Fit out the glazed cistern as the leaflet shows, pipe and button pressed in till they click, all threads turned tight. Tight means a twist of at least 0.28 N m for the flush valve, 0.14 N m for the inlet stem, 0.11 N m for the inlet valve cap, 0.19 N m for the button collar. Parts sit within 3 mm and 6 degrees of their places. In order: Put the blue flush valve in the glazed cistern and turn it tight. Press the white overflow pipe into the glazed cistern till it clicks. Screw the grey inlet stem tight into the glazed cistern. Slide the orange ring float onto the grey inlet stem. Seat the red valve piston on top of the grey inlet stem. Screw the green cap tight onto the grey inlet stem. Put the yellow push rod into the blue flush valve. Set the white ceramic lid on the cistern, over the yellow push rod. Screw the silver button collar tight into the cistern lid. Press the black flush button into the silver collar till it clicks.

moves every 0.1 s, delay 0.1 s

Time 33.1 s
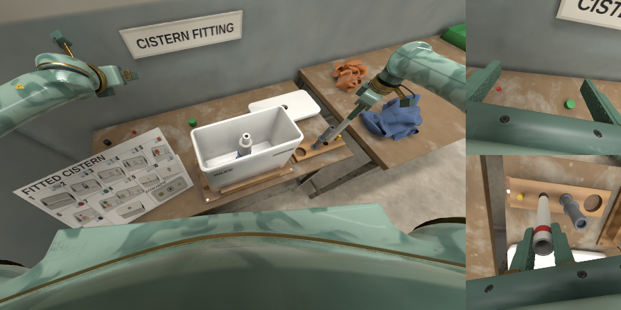C562 R617617354500600500423500436022e623548282 L406583366481557580597500523110e372551265

R497446499
R495445498
R493446498
R490447497e500478502
R487448496
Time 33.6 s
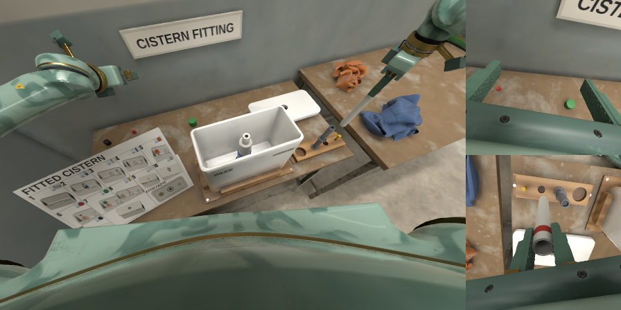C562 R615586353500600500423500436022e626538281 L406583366481557580597500523110e372551265

R483449495
R477452494
R471458493
R466467491
R459478490
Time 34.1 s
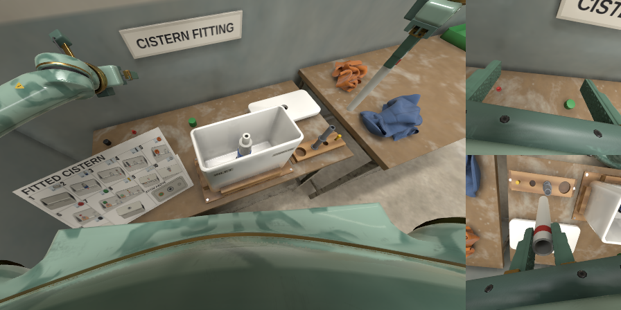C562 R603561350501600500423501436022e624527283 L406582366481557580597500523110e372551265

R454488489
R451494488
R448496487
R447496487
R447496487
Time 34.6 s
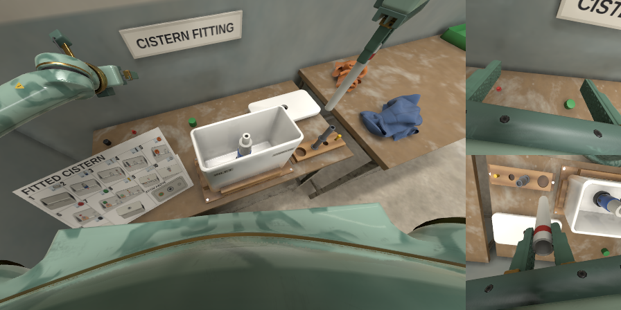C562 R578556344501600500423501436022e620521288 L406583366481557580597500523110e372551265

R450499488
R454502489
R459511490
R464521491
R469533492
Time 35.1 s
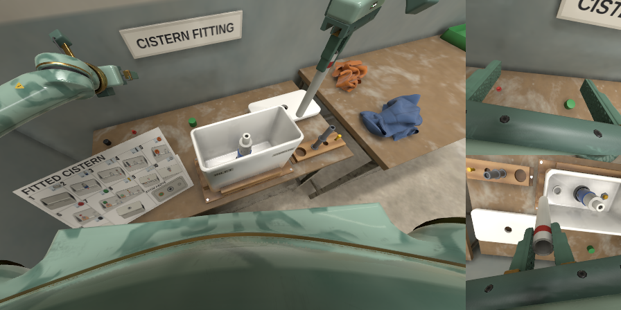C562 R553559338501600500423501436022e611517296 L406583366481557580597500523110e372551265

R474541494
R480548495
R485552496e496534507
R490552497
R493552498
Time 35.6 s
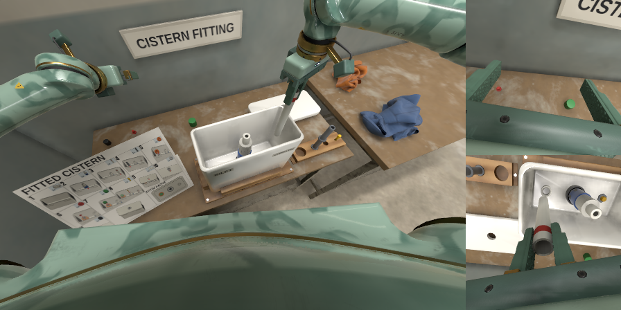C562 R541583335501600500423500436022e606529302 L406583366481557580597500523110e372551265

R495552499
R497550500
R499543500
R500536499
R501524500
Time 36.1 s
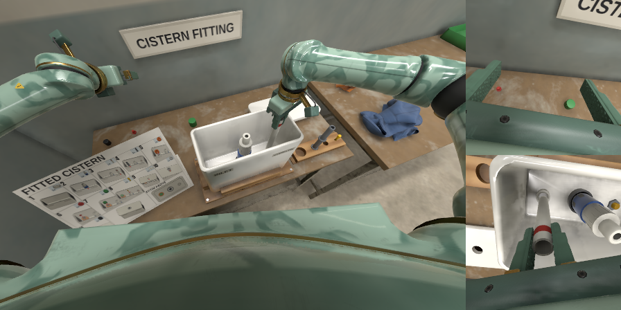C562 R539609335500600500423500436022e604545303 L406583366481557580597500523110e372551265

R501516500
R500507500
R500502499
hold
hold
hold
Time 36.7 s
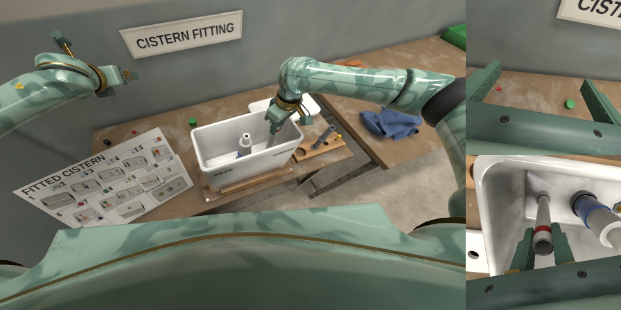C562 R539615335500600500423500436022e603550302 L406583366481557580597500523110e372551265

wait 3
R500500500
R500502501
R500504502
R500505502
R500505501
R500505499
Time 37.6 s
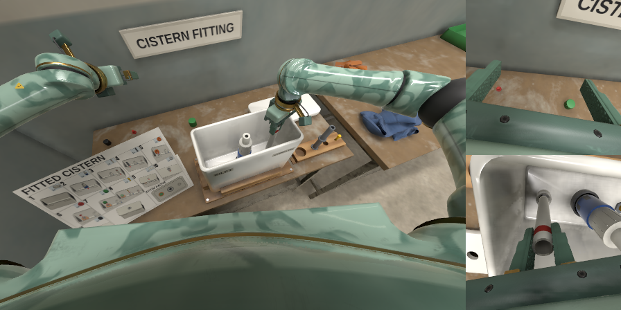C562 R539617336500600500423500436022e603551302 L406583366481557580597500523110e372551265

R500505499
R500505499
R500505500
R500505500
R500505500
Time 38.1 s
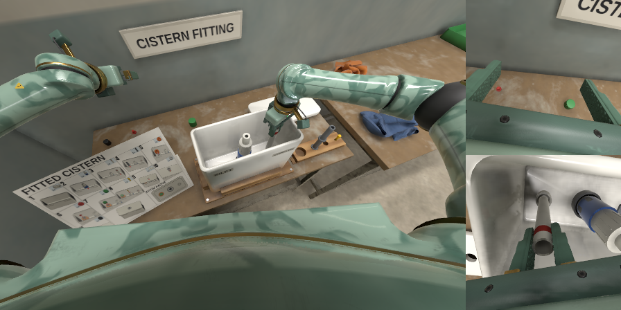C562 R539620336500600500423500436022e602552302 L406583366481557580597500523110e372551265

R500506499
R500506499
R500505500
R500505500
R500505499
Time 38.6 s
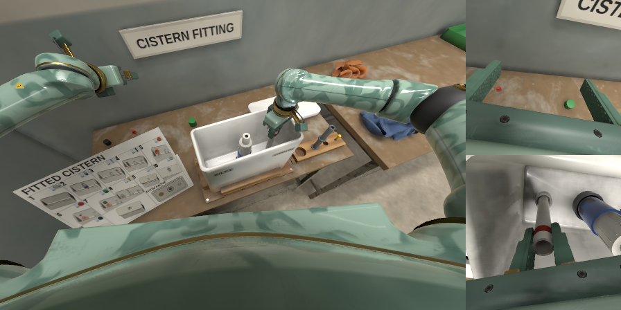C562 R539623336500600500423500436022e602554302 L406583366481557580597500523110e372551265

R500504499
R500504500
R501504500
R501506500
R500500500
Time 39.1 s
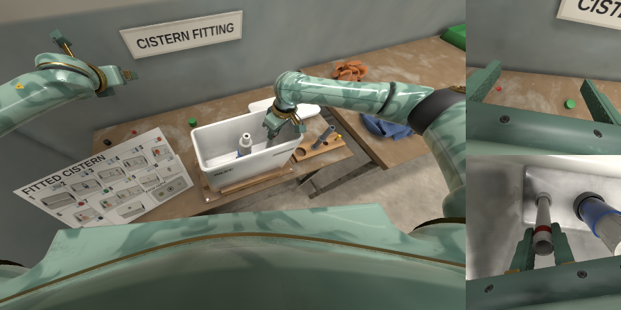C562 R539625336500600500423500436022e601555302 L406583366481557580597500523110e372551266

hold
hold
hold
hold
hold
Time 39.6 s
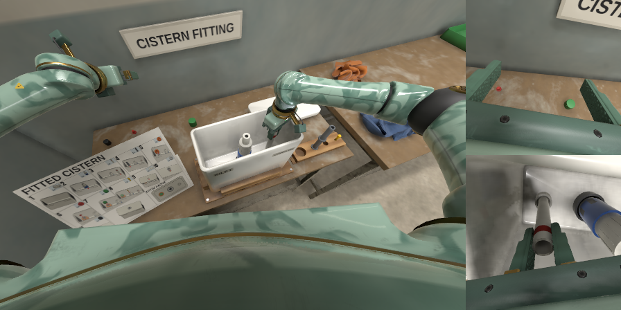C562 R539624336500600500423500436022e601555302 L406583366481557580597500523110e372551265

R501502500
R501504500
R501507499
R501509499
R501511500
R501512500
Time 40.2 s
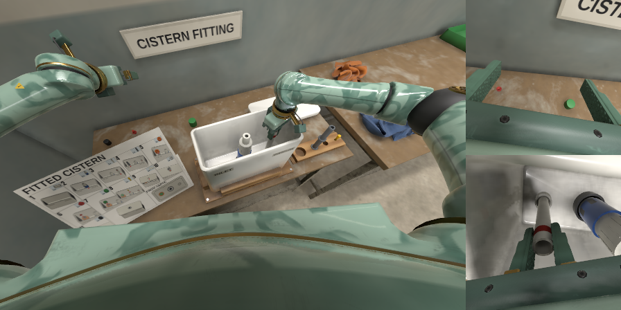C562 R539625336500600500423500436022e601555302 L406583366481557580597500523110e372551266

R501512500
hold
R501513500
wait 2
R501509500
R501505500
R501502500
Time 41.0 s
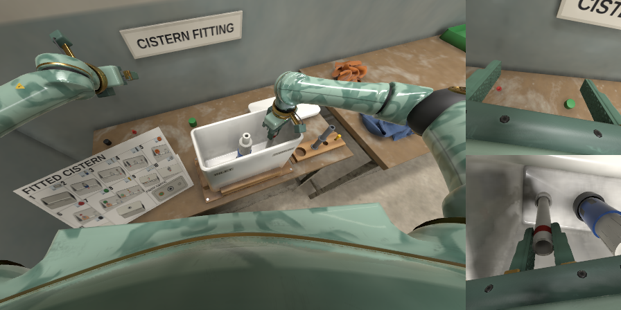C562 R539625336500600500423500436022e601555302 L406583366481557580597500523110e372551266

R500499500
R500498500
R500497500
hold
hold
R500496500500500500519
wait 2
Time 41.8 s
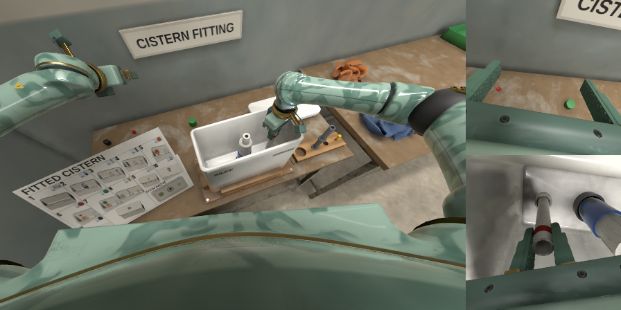C562 R539625336500600500423499436027e602555301 L406582366481557580597500523110e372551265

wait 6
R500500499
hold
hold
hold
R500494499500496500500
R500487499500491500500
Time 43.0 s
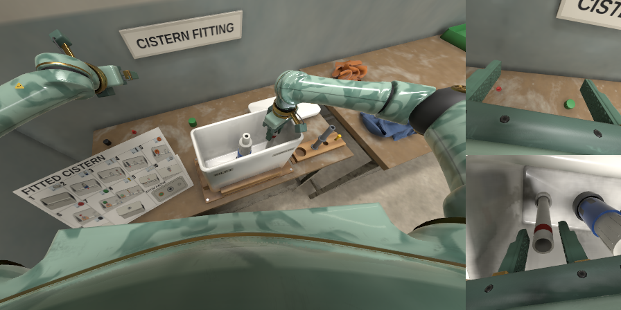C562 R539624336500600500423500436041e602555302 L406583366481557580597500523110e372551265

R500478499500487500500
R501471500500483500500
R503466500500482500500
R506464500500482499503
R514468502500481499500
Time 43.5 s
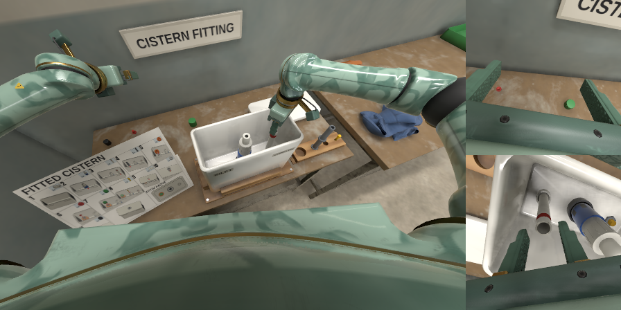C562 R540611336500600500442500419041e604549302 L406583366481557580597500523110e372551265

R524475504500481500500
R535483506500482500500
R543491508500482500500
R548498509500481500500
R552504509500481499500
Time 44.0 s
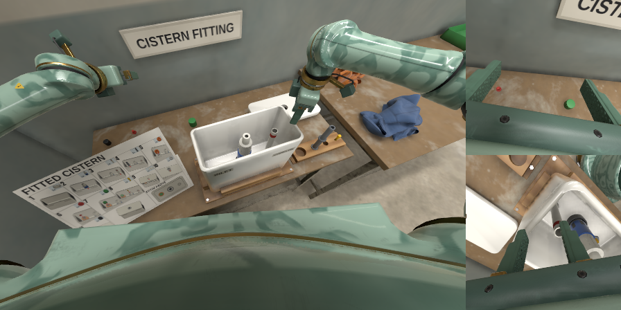C562 R554600339499600500473500404044e613543296 L406583366481557580597500523110e372551265

R551509509500482499500
R551512510500482499500
R550514510500481500500
R549516509500481500500
R546519508501481499500
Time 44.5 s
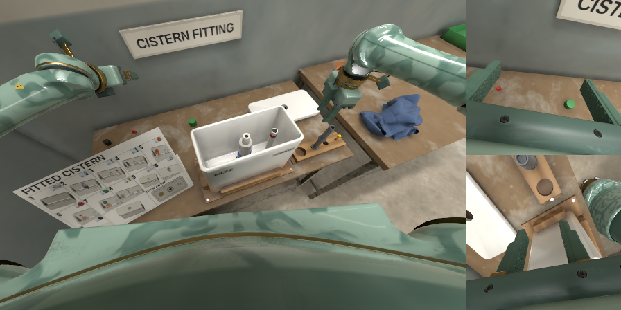C562 R581605344499600500508500400044e623546284 L406583366481557580597500523110e372551265

R542522507501481499500
R533524506500481499500
R522523504500482499500
R511519502501485500500
R504514501501489500500
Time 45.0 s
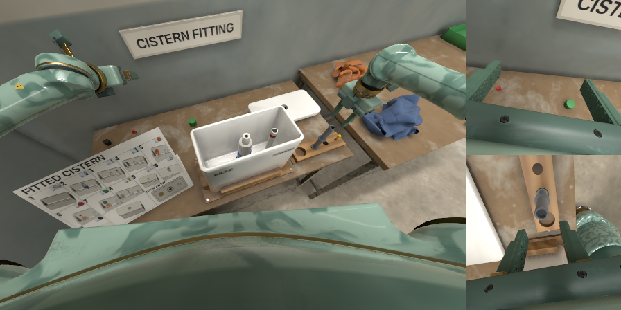C562 R601617347500600499541499409044e625550280 L406583366481557580597500523110e372551265

R501507500
hold
hold
hold
hold
R500503501
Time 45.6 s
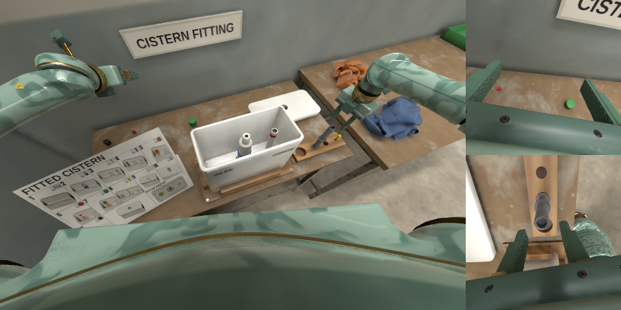C562 R602620347500600500550500413044e624551280 L406583366481557580597500523110e372551265

R499508501
R499514501
R499518500
R499521500
R500520500
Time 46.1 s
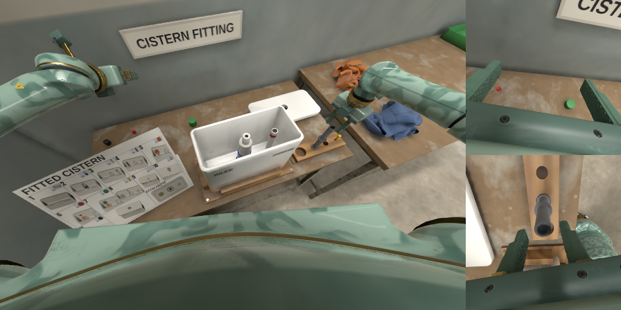C562 R602626348500600500550500413044e623554280 L406583366481557580597500523110e372551265

R500516500
R500510500
R500504499
hold
hold
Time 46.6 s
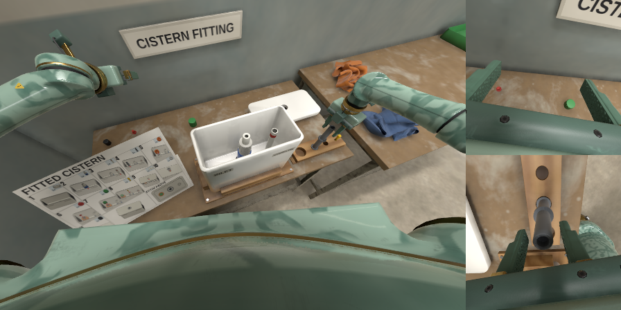C562 R602633348500600500550500413044e621557281 L406583366481557580597500523110e372551265

R500500500500500500460
R500500500500500500460
R500500500500500500460
R500499499500500500490
R500499499500500500490
R500499500500500500490
hold
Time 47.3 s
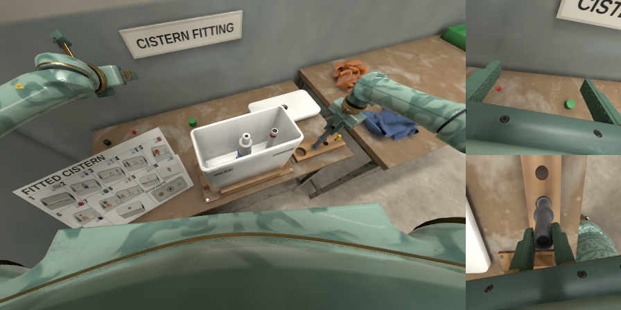C562 R602633348500600500550500413023e621557281 L406583366481557580597500523110e372551265

R500499500
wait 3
R500494499500497500500
R500487499500494499500
R500476500500491499500
R499468499500488500500
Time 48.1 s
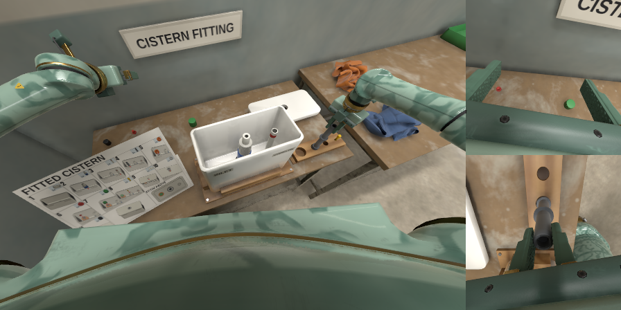C562 R602630348500600500555500416023e622556281 L406583366481557580597500523110e372551265

R499458499500487501500
R498450499500487500500
R495446498500488500500
R491445497500487500500
R487446496499487500500
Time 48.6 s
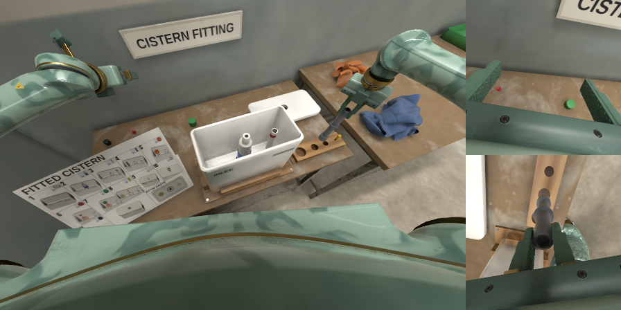C562 R601605347500600501573500431023e626548279 L406583366481557580597500523110e372551265

R483447495499487500500
R478450494500487500500
R473452492500487501500
R467456490499487501500
R462460489499487500500
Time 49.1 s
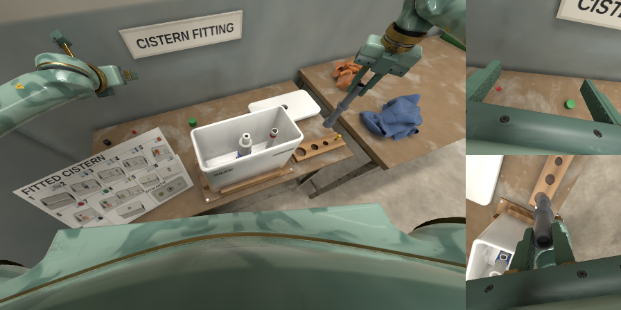C562 R590578344500600500587500451023e625539282 L406583366481557580597500523110e372551265

R457466488500487500500
R454471488500487500500
R451476486499487500500
R448481486500487500500
R447486485500487501500
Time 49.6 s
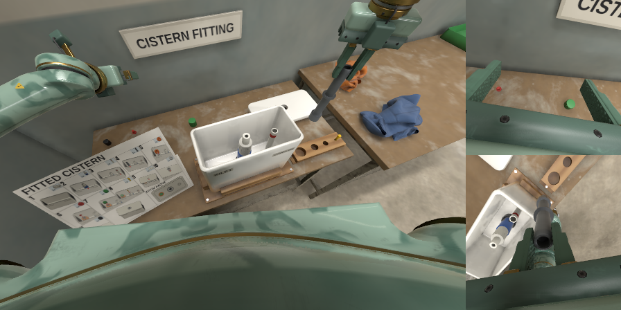C562 R566563338501600500596499473023e619530291 L406583366481557580597500523110e372551265

R447490485500487501500
R447494485500487500500
R446497485500487500500
R447500485500488501500
R447503485500488501500
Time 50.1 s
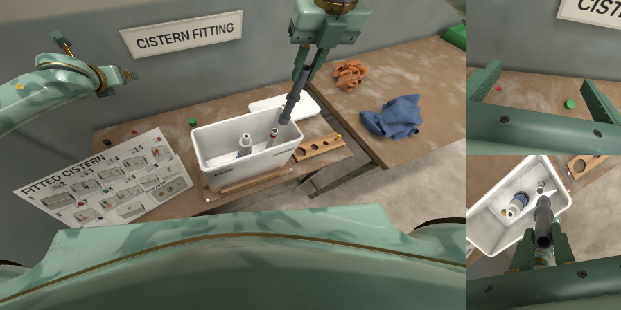C562 R540559331501600500600499495023e604524303 L406583366481557580597500523110e372551265

R447508485499487500500
R448512485499487500500
R450517486500487501500
R453522487500487501500
R457529488500487501500
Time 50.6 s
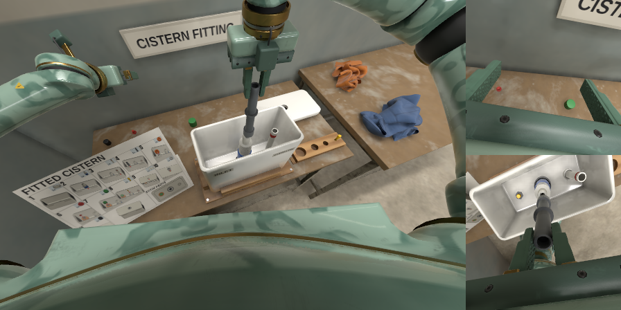C562 R513564324501600500598499519023e582526314 L406583366481557580597500523110e372551265

R460535489500487501500
R465541490501487500500e466542502
R470545492501488500500e471545498
R476548494500488501500e478547494
R482551495500487500500e483549490
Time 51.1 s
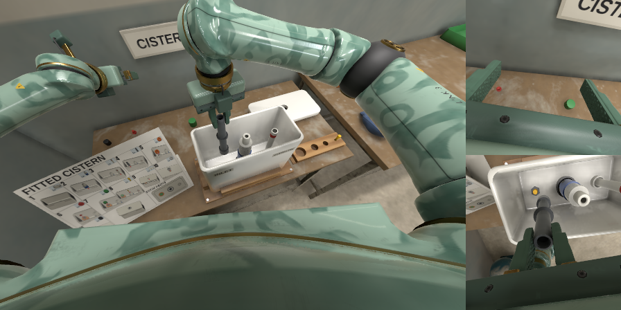C562 R491586318501600500590499544023e563544316 L406583366481557580597500523110e372551265

R488552497500487500500
R492552498500487500500
R496547499500487500500
R499538500501488500500
R501527500501490500500
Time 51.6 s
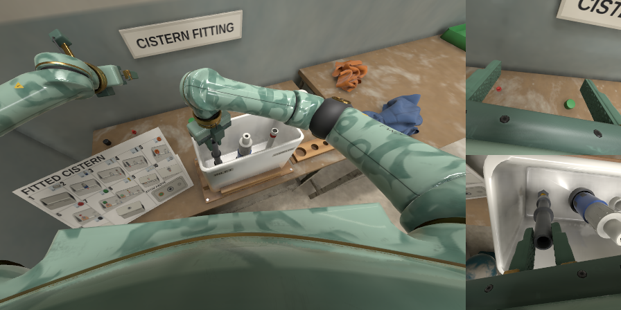C562 R485612316500600499577500564023e556567309 L406582366481557580597500523110e372551265

R501518499500493500500
R501508499500496500500
R500502500
hold
hold
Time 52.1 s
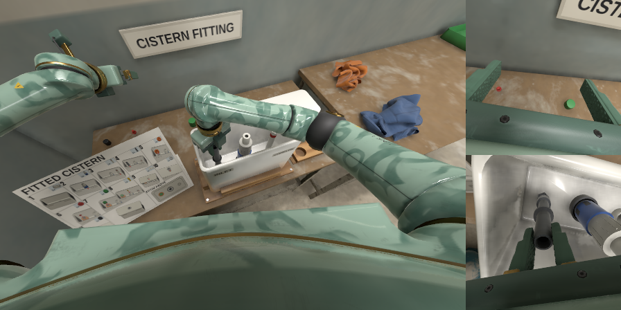C562 R485618316500600500570500571023e556574305 L406582366481557580597500523110e372551265

hold
hold
R501499500
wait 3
R500501500
R499503499
R499504498e498506495
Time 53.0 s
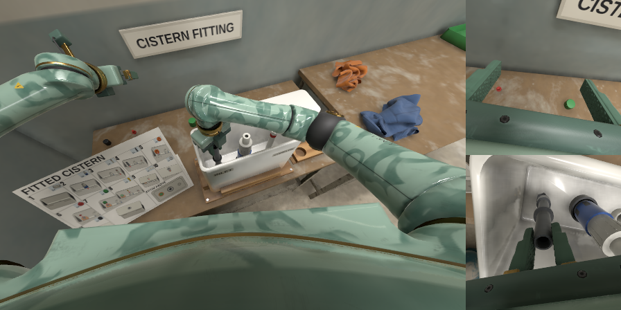C562 R485619316500600500571500571023e556574305 L406582366481557580597500523110e372551265

R499505498
R500505499
R500505500
R500505500
R500505499
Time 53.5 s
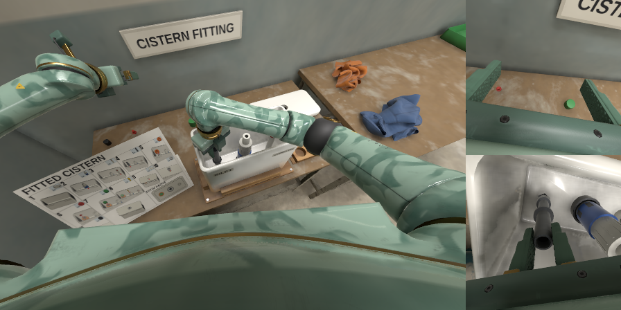C562 R485622316500600500571500571023e555577304 L406583366481557580597500523110e372551265

R500505499
R501505500
R501504500
R500499499
R499499499
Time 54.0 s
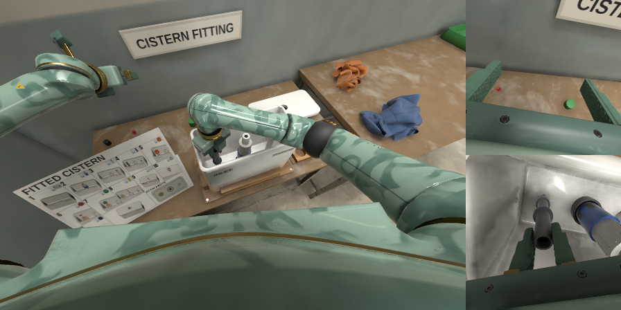C562 R485624316500600500571500571023e555578303 L406583366481557580597500523110e372551265

hold
hold
hold
hold
R499501498500506500500
R499502498500514500500
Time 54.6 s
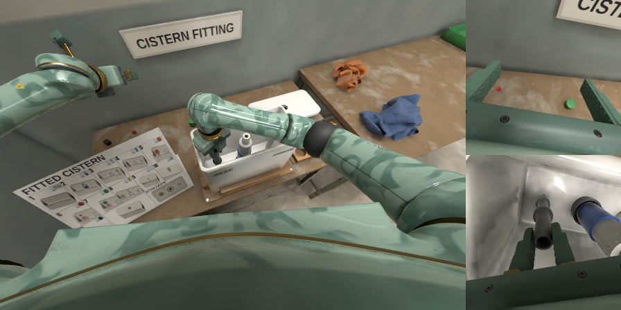C562 R485624316500600500571500570023e555578303 L406583366481557580597500523110e372551265

R499502499500531501500
R499502499500547501500
R499502499500554501500e501498502
R499501499501555501500
R499501499501556501500
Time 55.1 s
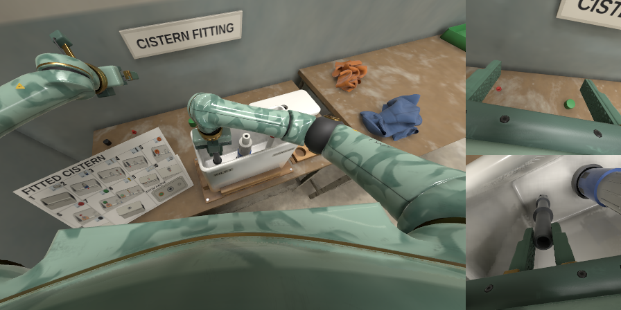C562 R485624316500600500600500505023e556576304 L406583366481557580597500523110e372551265

R499501499501556501500e501497501
R499501499500556501500
R499501499500556501500
R499501499501555501500
R499501499501555501500e501497502
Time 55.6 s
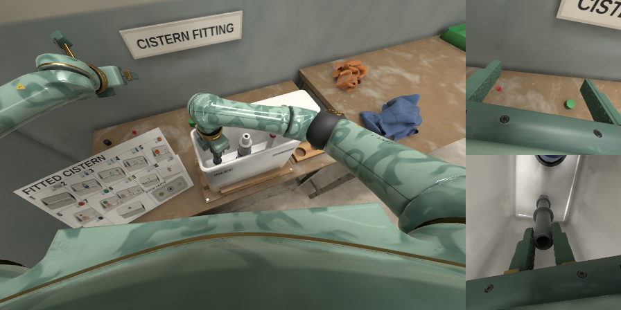C562 R485624316501600500557499418023e556574306 L406583366481557580597500523110e372551265

R499501499501556501500
R499500499501555501500
R499500499501556501500
R499500499501555501500e501497502
R499500499501556501500
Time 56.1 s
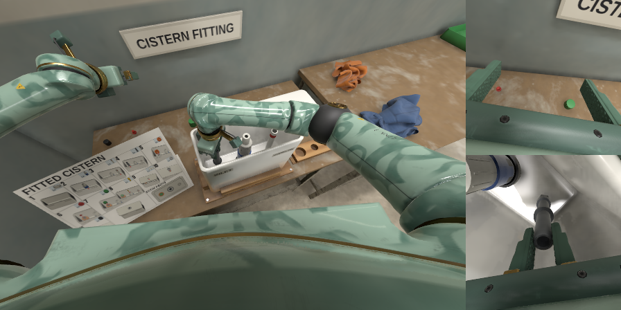C562 R485624316501600499459500409023e556570308 L406583366481557580597500523110e372551265

R499500499501556501500
R499500499501556501500
R498500499501556501500e500495502
R498500499501556500500
R498499498501556501500
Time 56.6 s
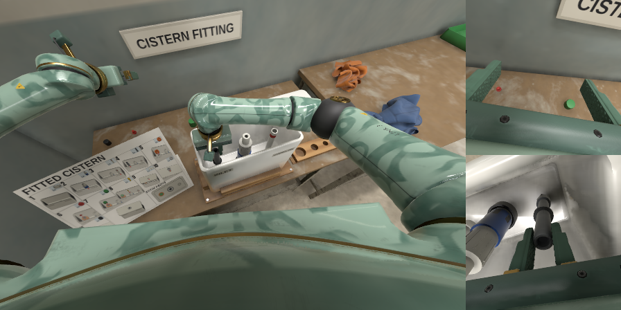C562 R485624316500600499401500487023e557567309 L406583366481557580597500523110e372551265

R498499498501556501500
R498499498501553501500e499496502
R498499498501533501500
R498499498500512500500
hold
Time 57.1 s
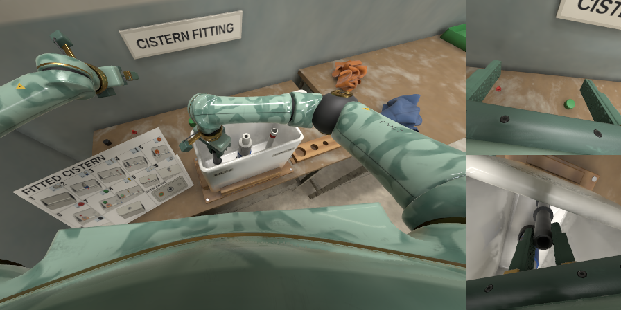C562 R485624316501600500422501562023e557564310 L406583366481557580597500523110e372551265

hold
R498499499500495500511
R499498499500486500500
R500498499500470500500
R501499499500455500500
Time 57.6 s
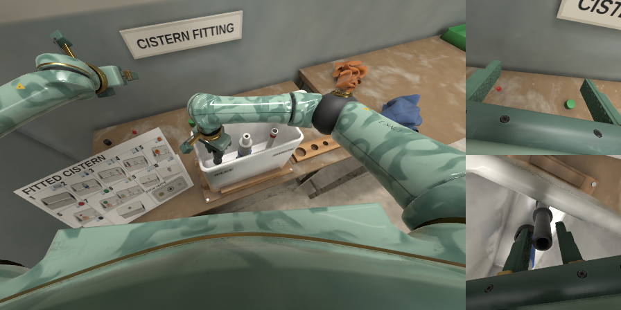C562 R485624316501600500413500550034e557564311 L406583366481557580597500523110e372551265

R501500500500447500500
R500500500500445499500e499509496
R500500500500445499500
R500500499500446499500
R501499500500446500500
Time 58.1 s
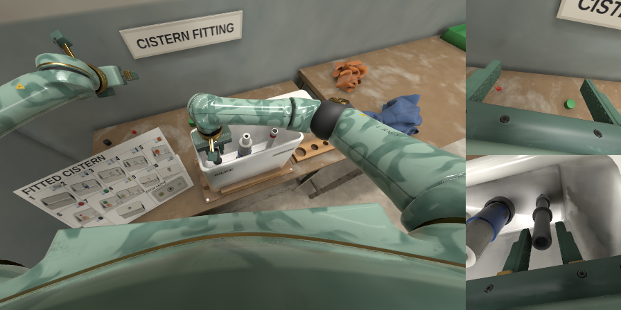C562 R485624316500600500410500456034e557568309 L406583366481557580597500523110e372551265

R500500500500446500500e500508496
R500500500500446499500
R500499499500446499500
R500500499500446499500e499507496
R501500500500445500500
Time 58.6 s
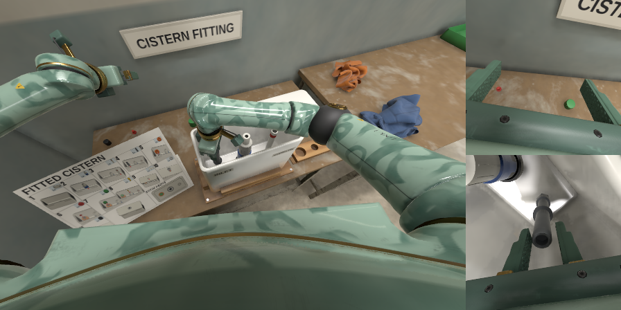C562 R485624316500600500490500401034e557571308 L406583366481557580597500523110e372551265

R501500500500447500500
R500500499500446499500
R500500499500445499500e498507495
R500499500500446500500
R500500500500447500500
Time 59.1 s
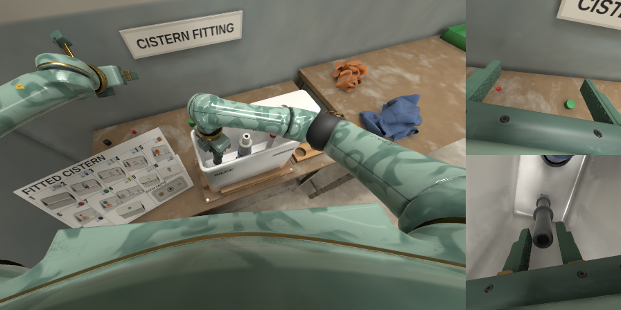C562 R485624316500600500579500438034e556574305 L406583366481557580597500523110e372551265

R500500500500446500500
R500500499500446499500e498507496
R500499499500445499500
R500499499500446500500
R500499500500446500500
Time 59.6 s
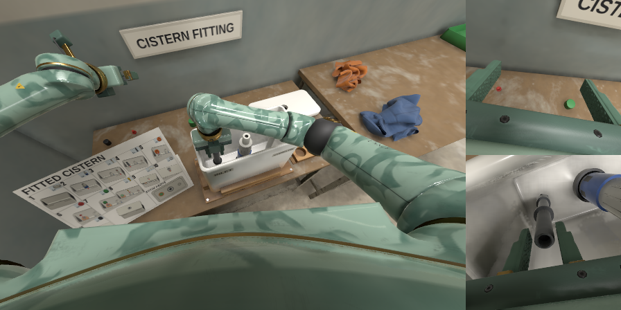C562 R485624316500600500594500534034e555577303 L406583366481557580597500523110e372551265

R501500500500446500500e498507494
R500500500500446500500
R500500499500446500500
R501500499500446499500e498506496
R501500500500445499500
